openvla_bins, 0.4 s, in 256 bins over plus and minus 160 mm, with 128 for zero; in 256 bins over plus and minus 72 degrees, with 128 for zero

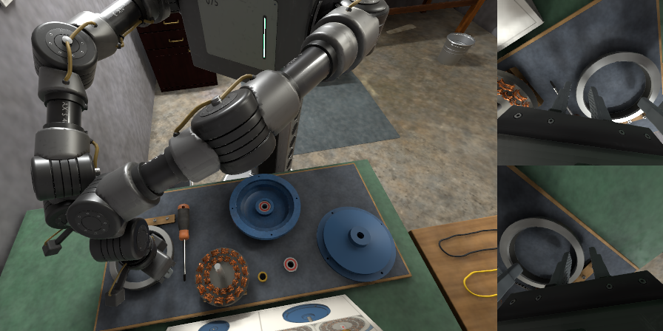R -340 193 645, 4 57 82, -87 -39 32, 34. L -212 249 599, 4 58 81, -87 -38 32, 34. Base. Camera 672, -4 -58 -81

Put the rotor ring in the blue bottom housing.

129 132 133 128 128 128 80 129 131 133 128 128 128 78 128 128 128
